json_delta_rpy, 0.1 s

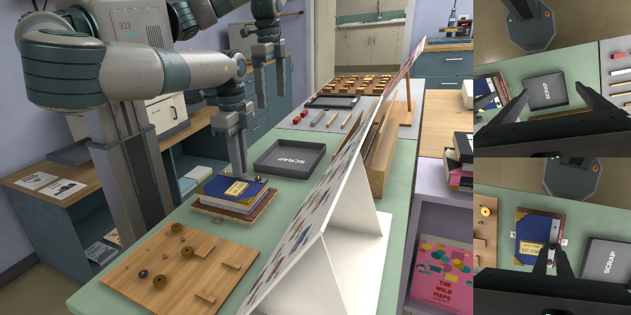R 490 -92 73, 0 0 -100, -5 100 0, 17. L 459 167 191, 0 1 -100, 0 100 1, 121. Camera 891 -651 431, -53 73 -42, 83 54 -11

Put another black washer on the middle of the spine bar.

{"right": {"position": {"x": 0.9, "y": 0.1, "z": -1.6}, "grip": 0.00}}
